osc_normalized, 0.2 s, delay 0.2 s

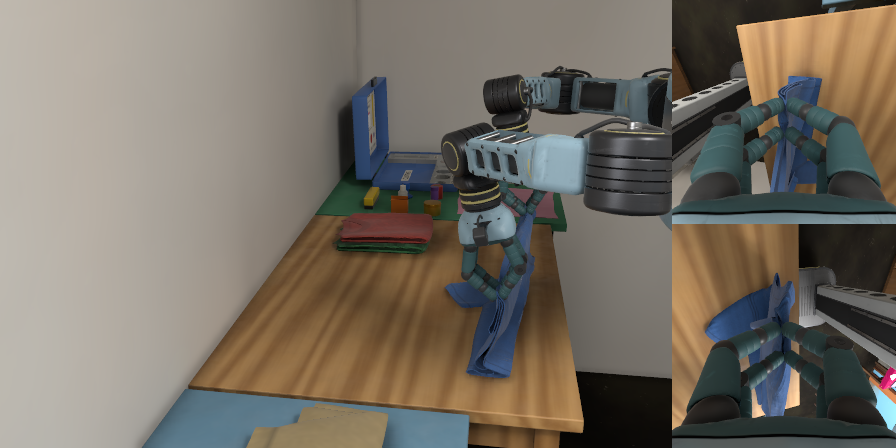R 338 -149 169, -22 2 -97, -97 6 22, 0, tips 18 -10 128, 19 5 128, -19 7 128, -19 -8 128. L 385 200 147, -23 2 -97, 97 -7 -23, 0, tips 19 9 128, 19 -7 128, -19 -7 128, -19 8 128. Base. Camera 397 1295 624, 20 -92 -33, -98 -21 -3

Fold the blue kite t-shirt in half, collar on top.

[0.052, -0.001, -0.068, 0.014, 0.044, 0.001, 1.00, 0.000, 0.000, 0.000, 0.000, -0.010, -0.010, 0.000, 0.000, 0.000, 0.000, 0.000, 0.000, 0.037, 0.000, -0.066, 0.011, 0.052, 0.002, 1.00, 0.000, 0.000, 0.000, 0.000, 0.000, 0.000, 0.000, 0.000, 0.000, 0.000, 0.000, 0.000, 0.000, 0.000, 0.000]
